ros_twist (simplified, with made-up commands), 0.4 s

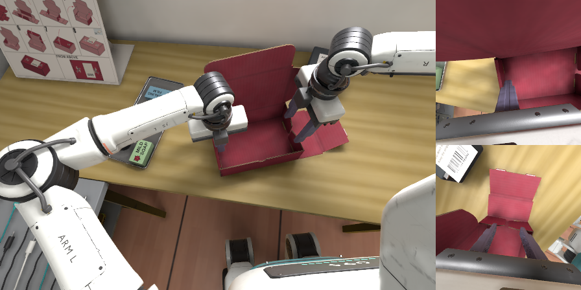R 454 -54 81, 0 12 -99, -99 -14 -1, 66. L 433 152 44, 1 2 -100, 12 -99 -2, 0. Base. Camera 185 134 643, 39 4 -92, -8 -99 -8

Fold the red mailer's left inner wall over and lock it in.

right_twist: {linear: {x: 0.000, y: 0.000, z: 0.000}, angular: {x: 0.00, y: 0.00, z: 0.00}}
right_gripper: {position: 0.067}
left_twist: {linear: {x: 0.000, y: -0.002, z: -0.008}, angular: {x: 0.00, y: 0.00, z: 0.00}}
left_gripper: {position: 0.000}
cmd_vel: {linear: {x: 0.000, y: 0.000}, angular: {z: 0.000}}
